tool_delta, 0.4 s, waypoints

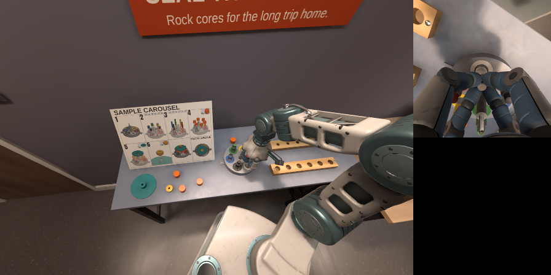R 197 625 311, 0 100 0, -99 0 14, 9, tips 0 -14 158, 14 0 158, 0 14 159, -15 0 157. Base. Head 31 55. Camera 714, 0 82 57, 100 0 0

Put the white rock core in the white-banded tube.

R493488480500500502519t500490499i510500500m500510499r491500500
